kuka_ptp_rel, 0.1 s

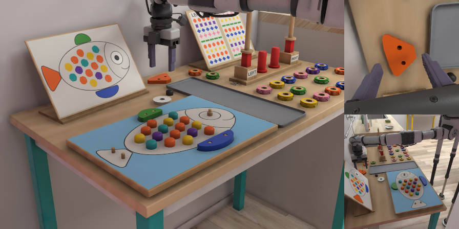R joints 0 93 102 51 80 82 52, 857 -286 824, 0 1 -100, -98 20 0, 68. Torso joints 603. Base. Camera 254 837 1200, 41 -82 -40, -89 -45 -1

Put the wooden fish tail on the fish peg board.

PTP_REL {A1 0.34, A2 -0.97, A3 0.36, A4 -0.77, A5 0.38, A6 -0.76, A7 0.36}
